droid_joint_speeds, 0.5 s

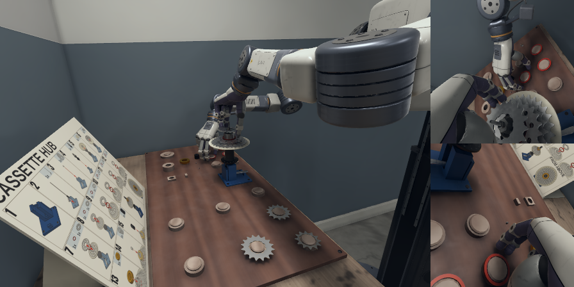R joints 42 24 -36 68 68 -69 -49, 630 -150 849, 0 1 -100, 42 91 1, 54, tips 15 12 124, 24 81 126, 7 82 126, -10 40 66, -22 39 60. L joints 75 34 -82 109 59 -59 20, 534 12 1011, 12 4 -99, -56 82 -4, 70, tips 15 -5 125, 23 -88 126, 6 -90 125, -10 -42 56, -22 -42 51. Torso joints 755. Base. Camera 488 693 1210, 13 -93 -34, -99 -13 -5

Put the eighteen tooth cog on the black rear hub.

[0.00, 0.00, 0.00, 0.00, 0.00, 0.00, 0.00, 0.43, 0.000, 0.000, 0.000, 0.000, 0.000, 0.000, 0.000, 0.000, 0.000, 0.000, 0.000, 0.000, 0.000, 0.000, 0.000, -0.01, -0.02, -0.01, 0.00, -0.08, -0.03, 0.08, 0.42, 0.000, 0.000, 0.000, 0.000, 0.000, 0.000, 0.000, 0.000, 0.000, 0.000, 0.000, 0.000, 0.000, 0.000, 0.000, 0.000, 0.000, 0.000, 0.000]
